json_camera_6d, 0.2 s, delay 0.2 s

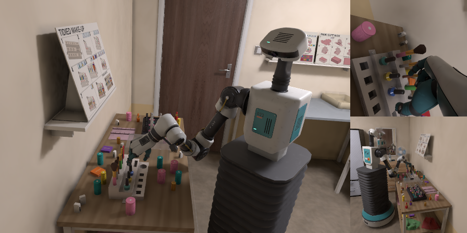R -168 197 1085, -30 71 64, -82 15 -55, 43, tips 15 7 125, 15 87 125, 7 43 74, -10 41 65, -21 39 59. Base. Camera 751, 8 -92 -39
{"arm": {"position": [-0.168, 0.197, 1.085], "rotation": [0.484, 0.692, -0.536, -0.823, 0.153, -0.546], "gripper": 0.043, "thumb": [0.015, 0.007, 0.125], "index": [0.015, 0.087, 0.125], "middle": [0.007, 0.043, 0.074], "ring": [-0.010, 0.041, 0.065], "little": [-0.021, 0.039, 0.059]}, "base": [0.000, 0.000, 0.000]}

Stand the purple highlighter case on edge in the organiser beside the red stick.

{"arm": {"position": [-0.168, 0.196, 1.084], "rotation": [0.486, 0.688, -0.539, -0.824, 0.154, -0.546], "gripper": 0.043, "thumb": [0.015, 0.007, 0.125], "index": [0.015, 0.087, 0.125], "middle": [0.007, 0.043, 0.074], "ring": [-0.010, 0.041, 0.066], "little": [-0.021, 0.040, 0.059]}, "base": [0.000, 0.000, 0.000]}
